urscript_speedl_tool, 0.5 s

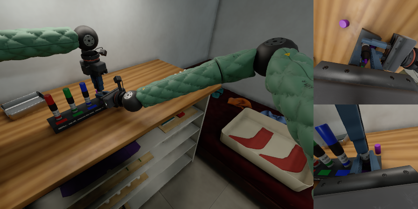R -270 380 593, -84 18 52, 52 0 85, 20. L -267 337 592, 0 100 0, 85 0 -53, 23. Base. Camera 437, 0 60 80, 100 0 0

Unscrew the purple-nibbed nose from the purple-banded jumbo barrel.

speedl(in_tool([0.000, 0.000, 0.000, 0.00, 0.00, 0.00]), a=5) # right
rq_move(255) # right
speedl(in_tool([0.000, 0.000, -0.001, 0.00, 0.00, -2.08]), a=5) # left
rq_move(254) # left
set_base([0.000, 0.000, 0.000])
